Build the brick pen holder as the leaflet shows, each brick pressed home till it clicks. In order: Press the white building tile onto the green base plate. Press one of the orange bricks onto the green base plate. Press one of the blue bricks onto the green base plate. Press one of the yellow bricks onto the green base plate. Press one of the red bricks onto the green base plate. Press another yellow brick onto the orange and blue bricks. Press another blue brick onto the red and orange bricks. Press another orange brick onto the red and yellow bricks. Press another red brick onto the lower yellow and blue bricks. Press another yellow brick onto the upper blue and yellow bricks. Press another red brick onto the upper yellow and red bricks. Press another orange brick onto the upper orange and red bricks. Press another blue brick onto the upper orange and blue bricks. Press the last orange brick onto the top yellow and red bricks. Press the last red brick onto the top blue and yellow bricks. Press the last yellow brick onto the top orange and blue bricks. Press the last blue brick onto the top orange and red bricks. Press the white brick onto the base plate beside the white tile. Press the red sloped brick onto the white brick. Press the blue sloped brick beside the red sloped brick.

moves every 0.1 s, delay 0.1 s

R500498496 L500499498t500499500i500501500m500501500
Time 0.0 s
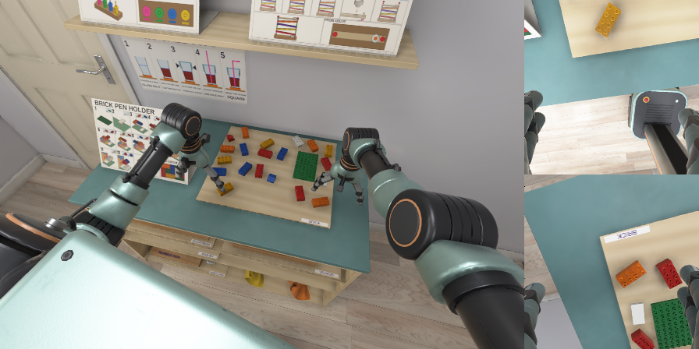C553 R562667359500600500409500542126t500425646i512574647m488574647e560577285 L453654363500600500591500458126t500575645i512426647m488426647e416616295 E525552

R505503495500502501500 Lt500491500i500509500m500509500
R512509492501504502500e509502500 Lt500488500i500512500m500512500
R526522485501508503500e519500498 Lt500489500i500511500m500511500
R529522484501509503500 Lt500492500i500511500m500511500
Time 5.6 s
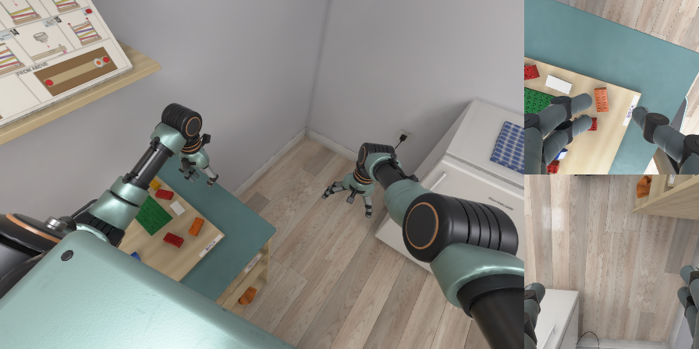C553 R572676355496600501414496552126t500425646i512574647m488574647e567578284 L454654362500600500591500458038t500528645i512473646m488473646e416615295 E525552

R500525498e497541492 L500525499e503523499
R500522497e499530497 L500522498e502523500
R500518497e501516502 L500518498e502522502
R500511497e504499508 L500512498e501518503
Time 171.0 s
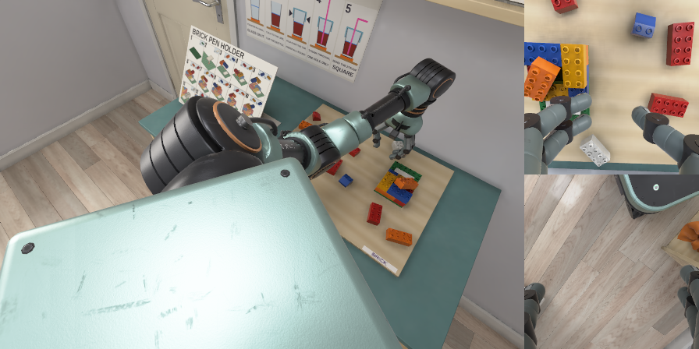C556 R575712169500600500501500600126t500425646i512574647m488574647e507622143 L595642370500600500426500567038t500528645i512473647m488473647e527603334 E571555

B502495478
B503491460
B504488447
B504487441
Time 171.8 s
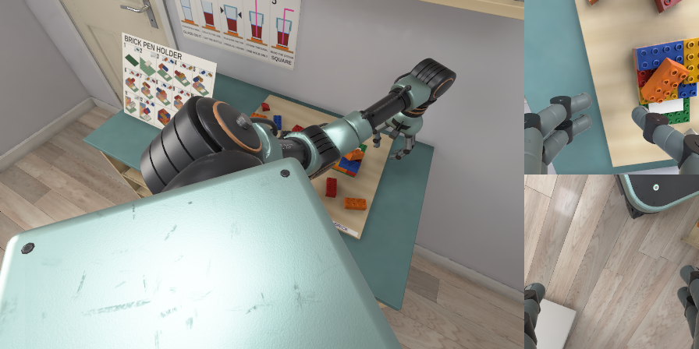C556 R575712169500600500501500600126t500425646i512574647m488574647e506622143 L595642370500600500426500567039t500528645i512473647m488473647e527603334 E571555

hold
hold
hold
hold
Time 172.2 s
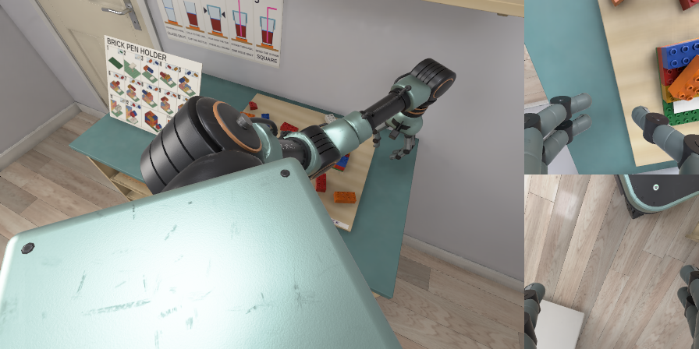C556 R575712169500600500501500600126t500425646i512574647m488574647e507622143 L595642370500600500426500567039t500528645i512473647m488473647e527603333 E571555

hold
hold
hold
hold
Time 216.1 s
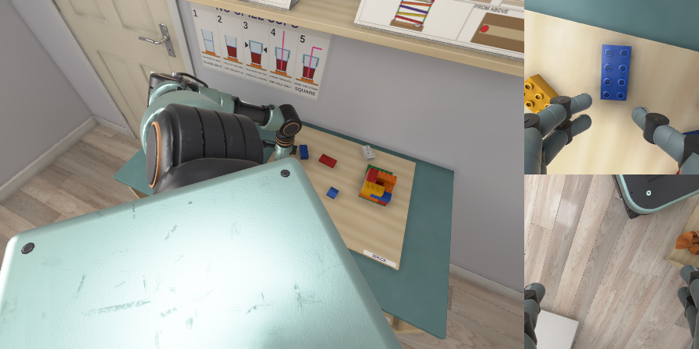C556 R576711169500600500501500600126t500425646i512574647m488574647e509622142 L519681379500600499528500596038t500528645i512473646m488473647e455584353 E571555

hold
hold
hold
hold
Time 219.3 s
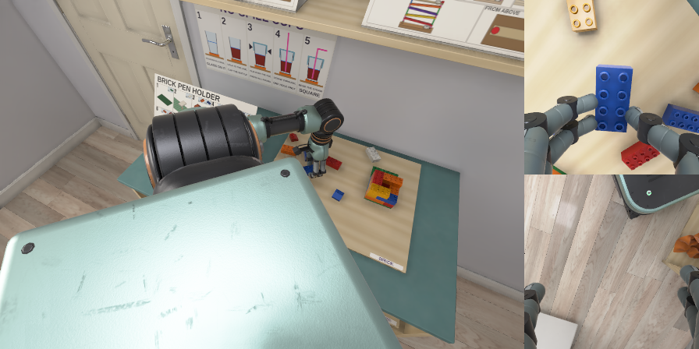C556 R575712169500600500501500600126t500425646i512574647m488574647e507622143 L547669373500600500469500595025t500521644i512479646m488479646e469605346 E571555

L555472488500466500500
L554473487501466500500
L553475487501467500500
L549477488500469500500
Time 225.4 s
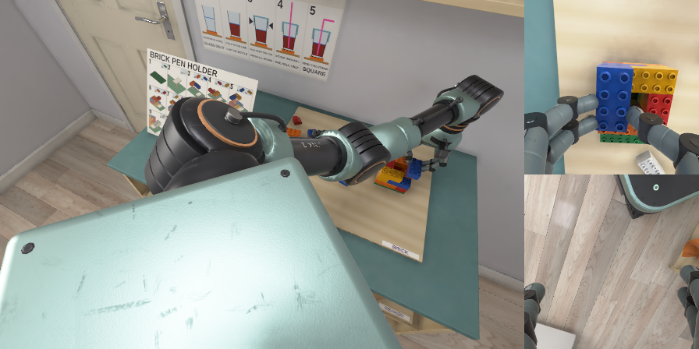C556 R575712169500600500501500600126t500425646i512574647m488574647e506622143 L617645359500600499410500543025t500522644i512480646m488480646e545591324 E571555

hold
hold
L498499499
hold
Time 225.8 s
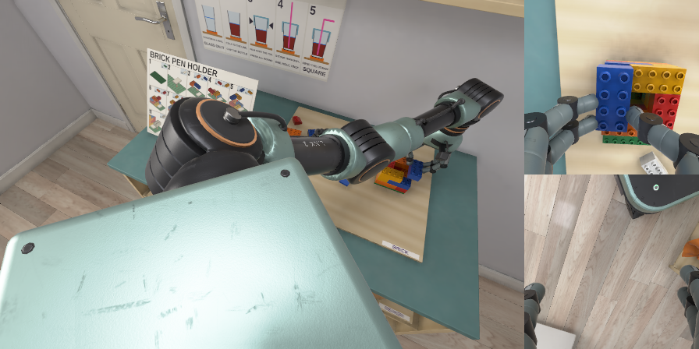C556 R575712169500600500501500600126t500425646i512574647m488574647e507622143 L618646359500600499410500543025t500522644i512480646m488480646e546590324 E571555

hold
L498507500499500499500
L498514501
L498517502
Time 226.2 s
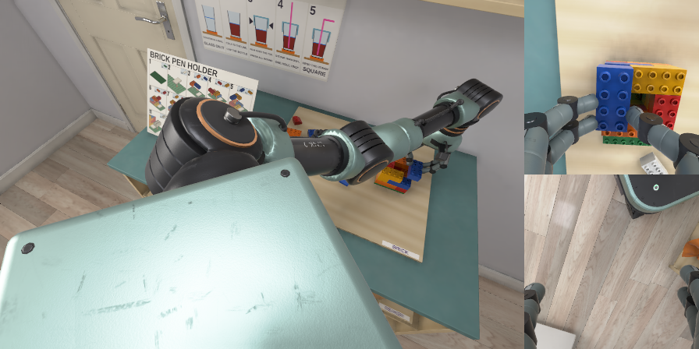C556 R575712169500600500501500600126t500425646i512574647m488574647e507622143 L617648359501600499410501543025t500522644i512480646m488480646e546591324 E571555

L499513502
L498509501
L498505501
L498503501
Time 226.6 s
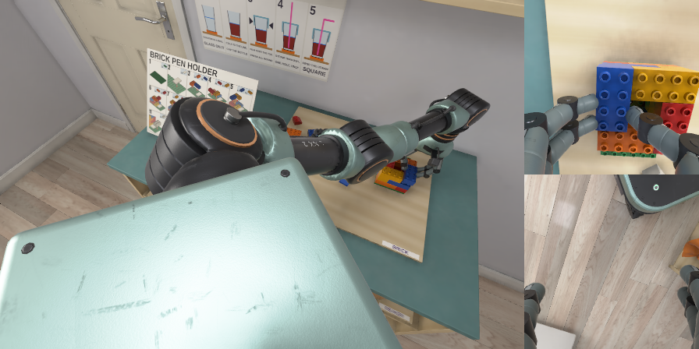C556 R575712169500600500501500600126t500425646i512574647m488574647e507622143 L617654360501600498410502543025t500522644i512480646m488480646e546591324 E571555

L498504500
L499507499502500498500
L498512499504500497500
L498517499506500497500
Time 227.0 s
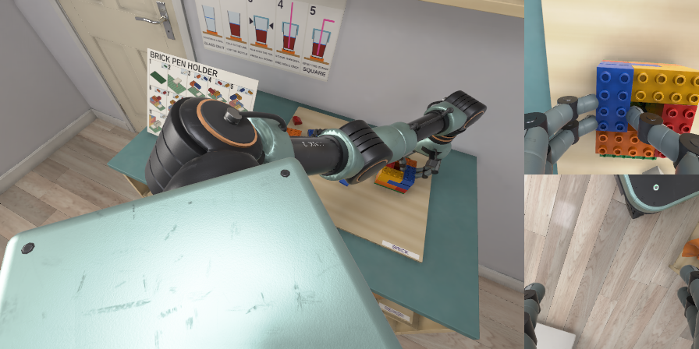C556 R575712169500600500501500600126t500425646i512574647m488574647e507622144 L617655360502600500410502543025t500522644i512480645m488480646e545592324 E571555

L498521499506500497500
L498521499505500496500t500469485i500523492m500525490
L498520499503500496500
L498518499501500498500
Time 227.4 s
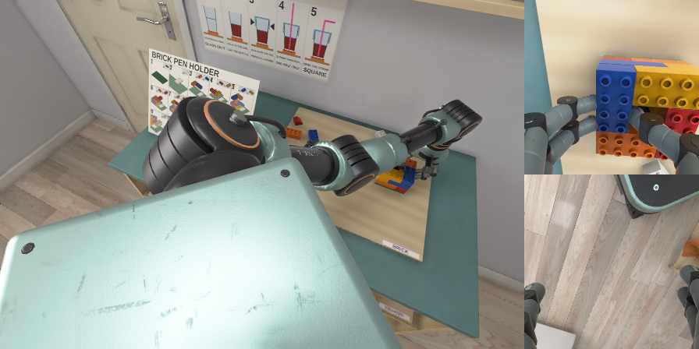C556 R576712170500600500501500600126t500425646i512574647m488574647e508622145 L619657361509599509410504543025t500523644i512481644m488481645e542599323 E571555

hold
hold
hold
L499511500494500506500t500483494i500512497m500513496
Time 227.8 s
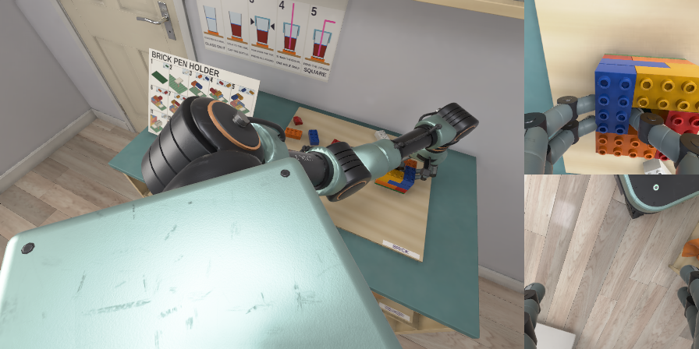C556 R576712170500600500501500600126t500425646i512574647m488574647e508622145 L619657361512599511410506543025t500522644i512480645m488480645e541602322 E571555

L500504501488500510500t500499500i500501500m500501500
L499500501489500509500t500502500i500499500m500499500
L498496500t500502500i500498500m500498500
L498494499t500502500i500498500m500497500
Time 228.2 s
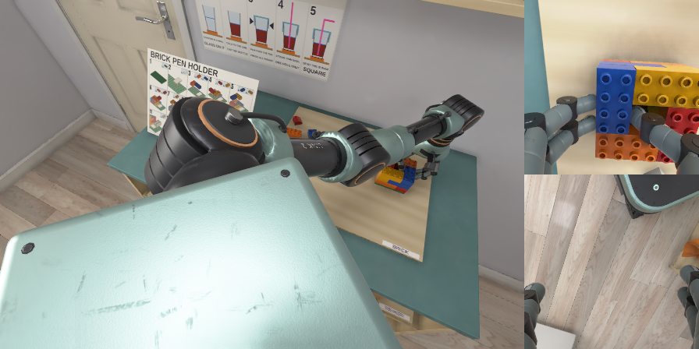C556 R575712169500600500501500600126t500425646i512574647m488574647e507622143 L617657360502600500410502543028t500525645i512479645m488479646e546591324 E571555

L498493499i500498500m500498500
L498489499
L498481499i500498500m500497500
L501480496498500497500t500501500i500497500
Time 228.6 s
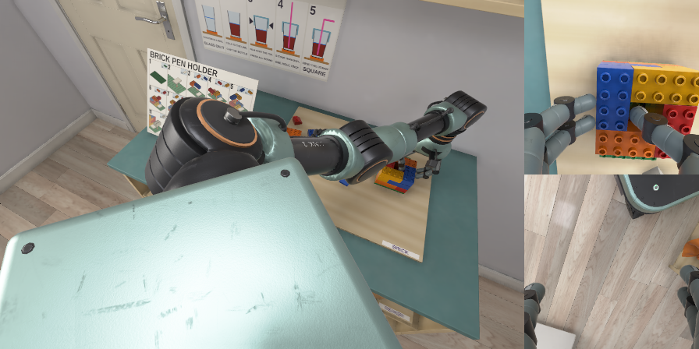C556 R575712169500600500501500600126t500425646i512574647m488574647e507622143 L617654360501600499410502543032t500526645i512477645m488477646e546591324 E571555

L505486492496500493500i500497501m500497501
L508494488495500490500t500502501
L509499486495500489500i500498501
L507502489496500491500
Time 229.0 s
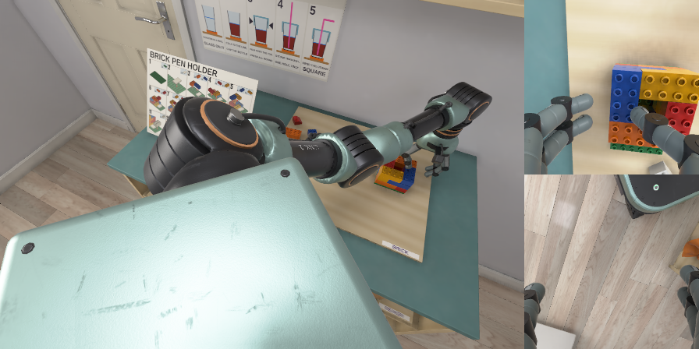C556 R575712169500600500501500600126t500425646i512574647m488574647e507622143 L619649357510599495410512543037t500527645i512474646m488473647e542595324 E571555

L503505495
L500508499
L499512499
L499515499
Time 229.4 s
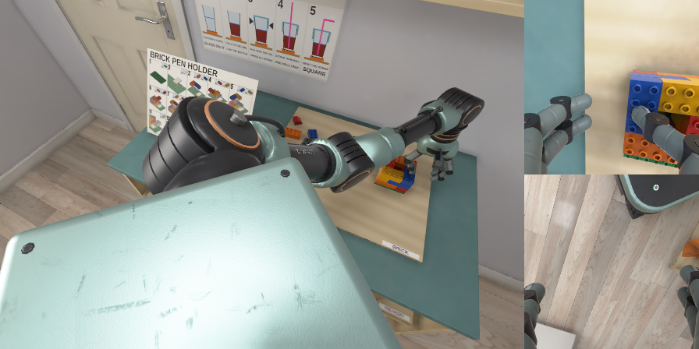C556 R575712169500600500501500600126t500425646i512574647m488574647e507622143 L622651354518598491412520542038t500529646i512473647m488473647e540598324 E571555

L499522499
L500523499
L501522499t500504503
Lt500507504
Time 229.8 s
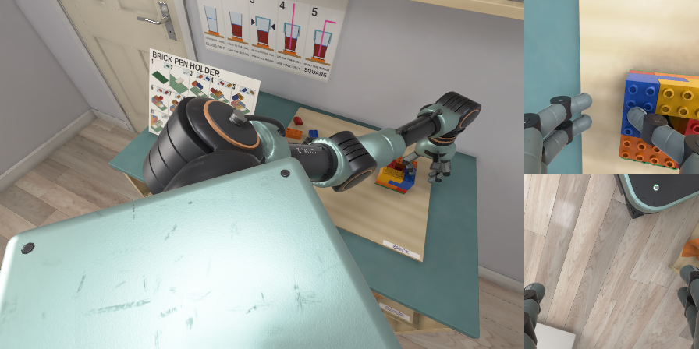C556 R576712170500600500501500600126t500425646i512574647m488574647e509622145 L623653356518598493411519542034t500524643i512473647m488473647e543598325 E571555

L502521498t500508505
Lt500510505
Lt500511505
Lt500512505
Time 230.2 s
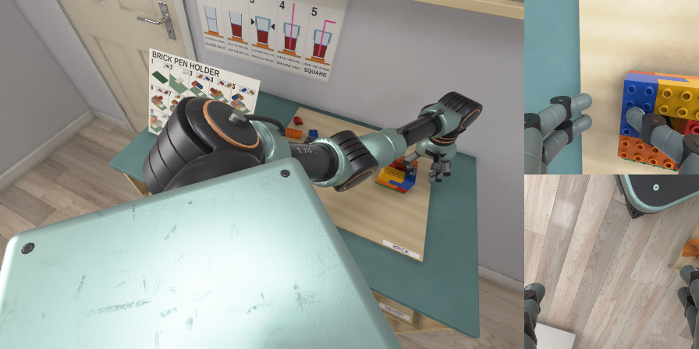C556 R576712170500600500501500600126t500425646i512574647m488574647e509622145 L623653356517598493411519542033t500523643i512473647m488473647e543597325 E571555

L501517499t500513506
L501507499t500513506
L501499499t500513505
L499493499
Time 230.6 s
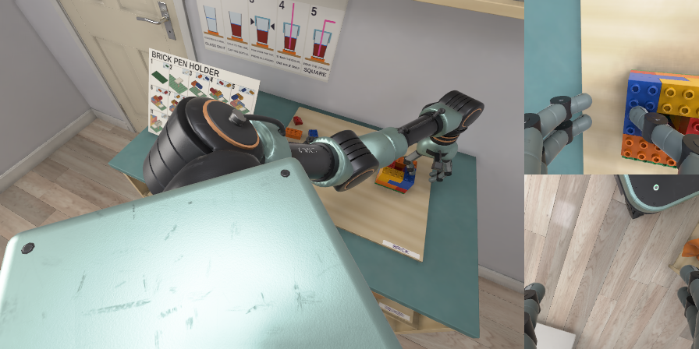C556 R576712170500600500501500600126t500425646i512574647m488574647e508622144 L623651355517598493411519542037t500527646i512473647m488473647e543597324 E571555

L497489500t500509501
L496488501t500504500
L494490502500502499500t500501499
L488494506500505500500t500493498
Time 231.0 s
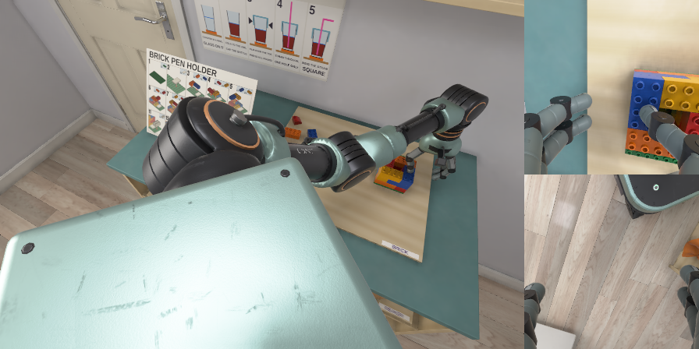C556 R575712169500600500501500600126t500425646i512574647m488574647e506622143 L622648354518598491411520542047t500538649i512473647m488473647e540598324 E571555

L477497514501510501500t500492497
L464499525501516502500t500493498
L453500531501521502500
L450501532502523502500
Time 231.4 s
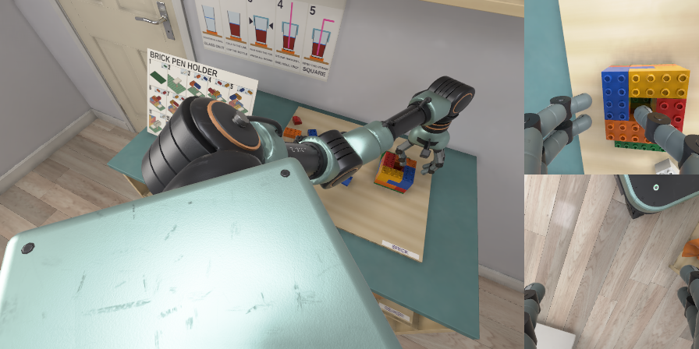C556 R575712169500600500501500600126t500425646i512574647m488574647e506622143 L612647360515598490418518555040t500530646i512473647m488473647e534601329 E571555

L448503533502523503500
L450504532502522503500
L450505532502522502500
L451506531503523502500
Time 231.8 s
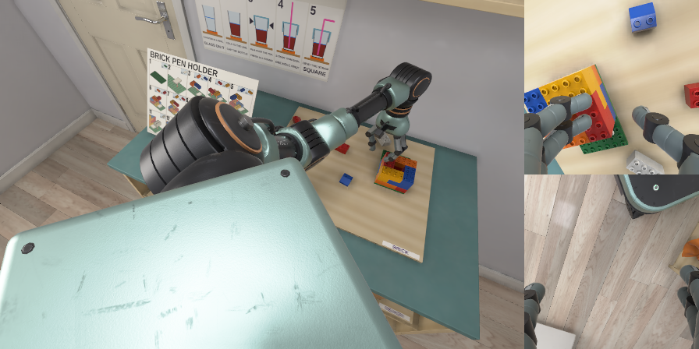C556 R575712169500600500501500600126t500425646i512574647m488574647e507622143 L591648374508599489441513579039t500529646i512473647m488473647e520604339 E571555

L451507532503523501500
L451508532503522501500
L451508531503522501500
L449508532503523501500
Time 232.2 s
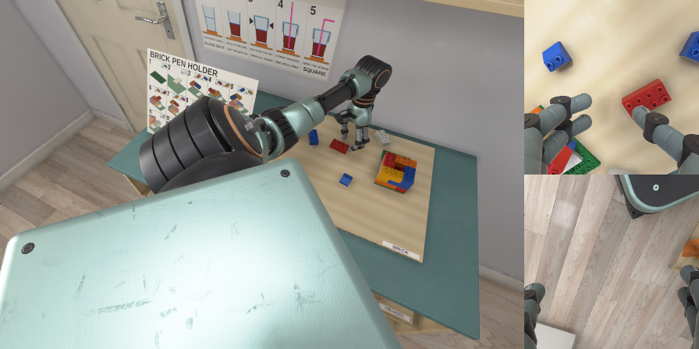C556 R575712169500600500501500600126t500425646i512574647m488574647e507622143 L570651388503600492470509595039t500529646i512473647m488473647e504603347 E571555

L450507531503522501500
L450507531503522500500
L451507530503522500500
L453506529503521500500
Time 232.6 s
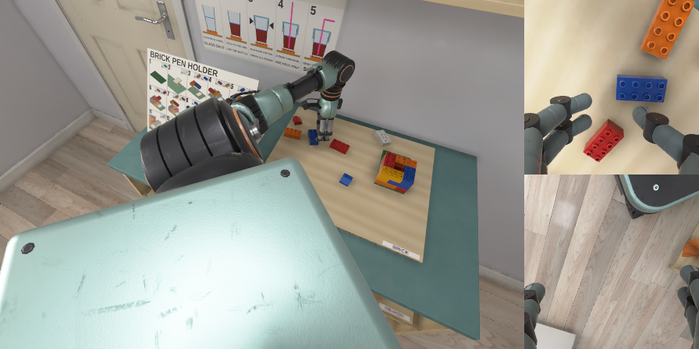C556 R575712169500600500501500600126t500425646i512574647m488574647e507622143 L549655402500600496503504600039t500529646i512473647m488473647e487597354 E571555

L459505525503518499500
L471504518502513499500
L484502510501508500500
L493500503
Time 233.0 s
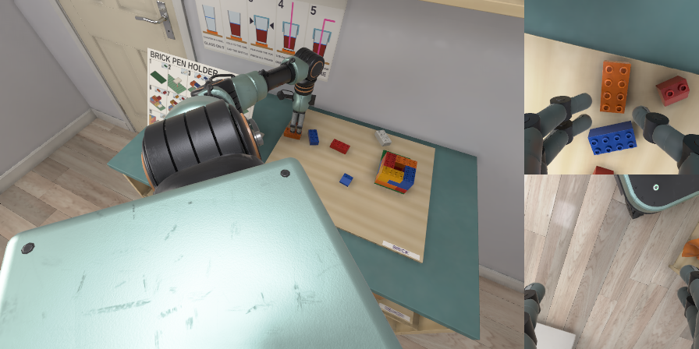C556 R576712169500600500501500600126t500425646i512574647m488574647e508622143 L532658413500600499529501596039t500529646i512473647m488473647e476590358 E571555

hold
hold
hold
hold
L500499499
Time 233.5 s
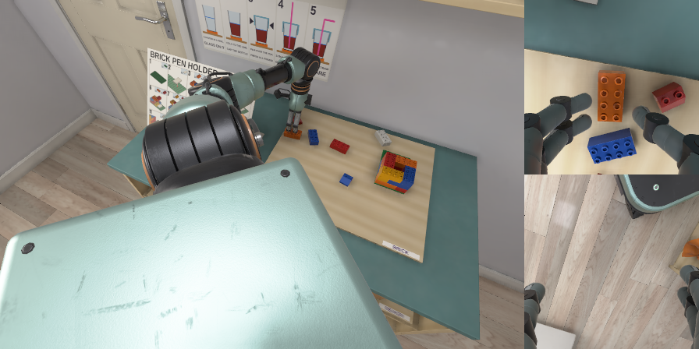C556 R575712169500600500501500600126t500425646i512574647m488574647e507622143 L530658414500600499532501595039t500529646i512473647m488473647e475589358 E571555

hold
L500498498
hold
hold
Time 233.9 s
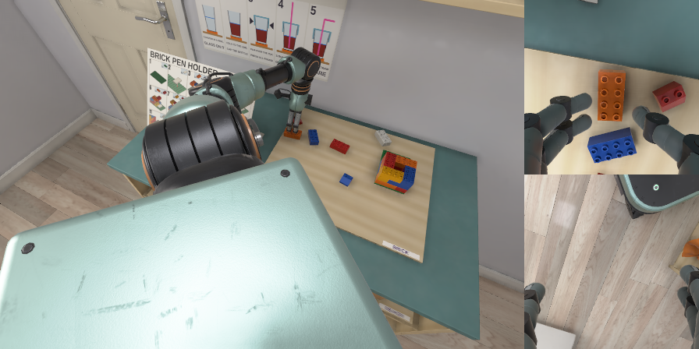C556 R575712169500600500501500600126t500425646i512574647m488574647e507622143 L531658414500600499532501595039t500529646i512473647m488473647e475589358 E571555

L499499499
L499500499
L498511499
L497522498t500496500i500503500m500504500
L498522498t500494500i500505500m500505500
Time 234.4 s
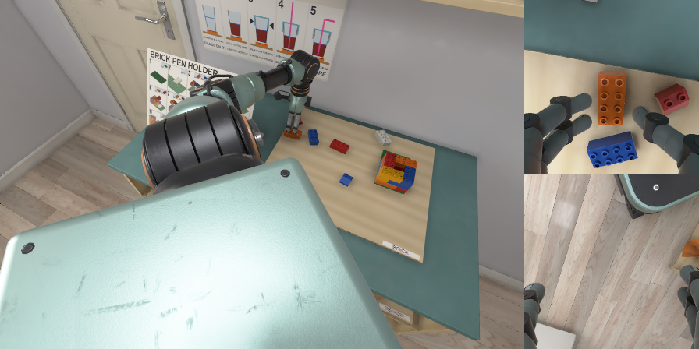C556 R575712169500600500501500600126t500425646i512574647m488574647e507622143 L530662414500600499532501595039t500529646i512473647m488473647e475590358 E571555

L499514499t500494500m500505500
L499506499t500494500i500505500m500505500
Lt500499500i500505500m500502500
Lt500488496i500508498m500509498
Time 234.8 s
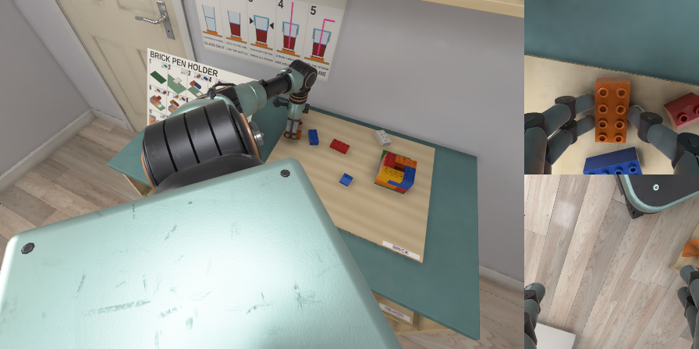C556 R575712169500600500501500600126t500425646i512574647m488574647e507622143 L530667413500600499532501595029t500523646i512477647m488478647e477594356 E571555

Lt500476489i500517494m500518493
Lt500465481i500525489m500526488
Lt500467483m500525489
L500497499i500526489m500526489
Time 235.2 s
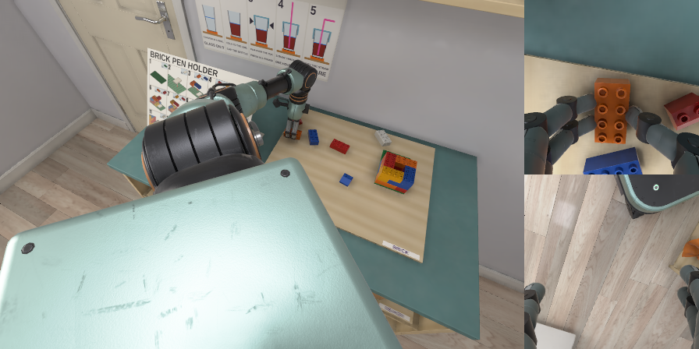C556 R575712169500600500501500600126t500425646i512574647m488574647e507622143 L530667413500600499532501595025t500521645i512479646m488479646e477594356 E571555

L500486499
L500474499501499500500
L505470494501496500500
L514473487500491500500
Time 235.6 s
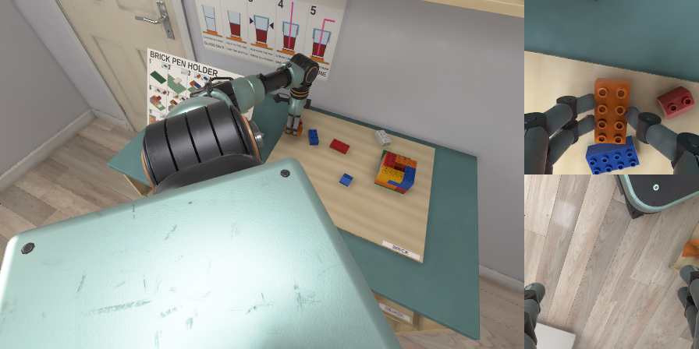C556 R575712169500600500501500600126t500425646i512574647m488574647e507622143 L530661413499600500530500595025t500521645i512479646m488479646e475591357 E571555

L530478478499483500500
L543483470499476500500
L550486464500472500500
L550487463500471500500
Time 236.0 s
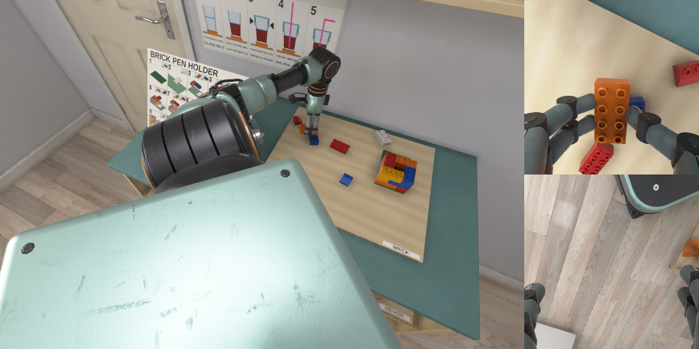C556 R575712169500600500501500600126t500425646i512574647m488574647e507622143 L545652403500600499503501600025t500521645i512479646m488479646e479593357 E571555

L549489464500471500500
L548491464500471500500
L550492463500470500500
L550493463500470500500
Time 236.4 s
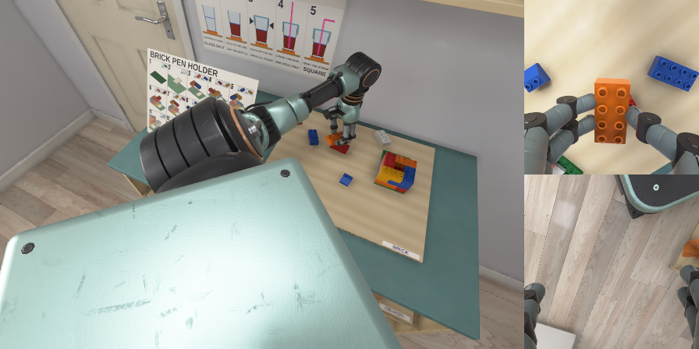C556 R575712169500600500501500600126t500425646i512574647m488574647e507622143 L566649388500600499461501592025t500521645i512479646m488479646e496603349 E571555

L549495464500471500500
L550496464500471500500
L548497465500472500500
L545498467500474499500
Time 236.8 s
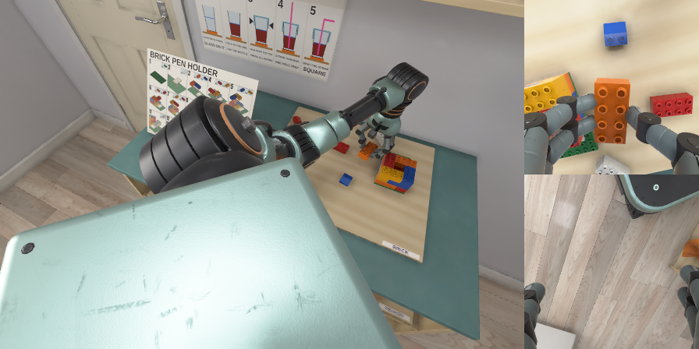C556 R575712169500600500501500600126t500425646i512574647m488574647e507622143 L587647373500600499426500567025t500521645i512479646m488479646e517606338 E571555

L534500474500480499500
L520501484500487500500
L509504493500494500500
L502506498500498499500
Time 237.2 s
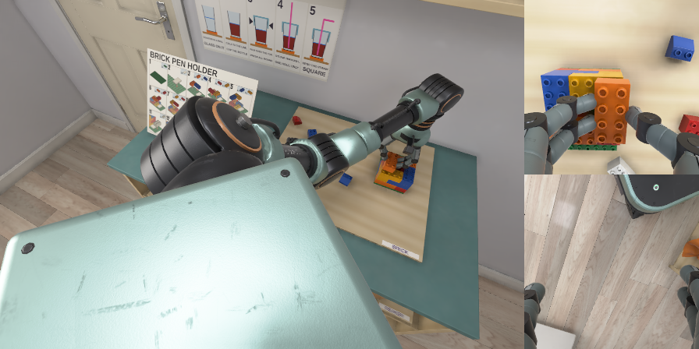C556 R575712169500600500501500600126t500425646i512574647m488574647e506622143 L600647364500600499411500545025t500521645i512479646m488479646e530604329 E571555

L499504500
hold
L499499500
hold
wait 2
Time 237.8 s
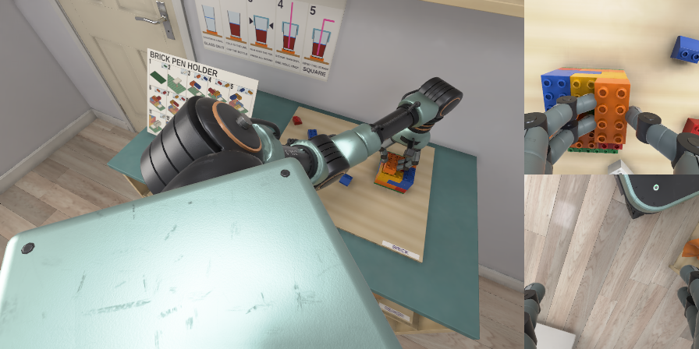C556 R575712169500600500501500600126t500425646i512574647m488574647e507622143 L601649364501600499411501545025t500521645i512479646m488479646e531605328 E571555

hold
L498499501
hold
L499499500
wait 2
L499500500500500499500
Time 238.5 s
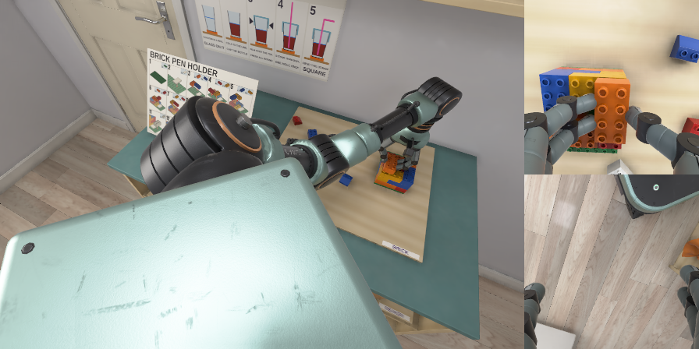C556 R575712169500600500501500600126t500425646i512574647m488574647e507622143 L601649364501600499411501545025t500521645i512479646m488479646e531604328 E571555

L499502500499500498500
L499503500
L499504500
L499508500
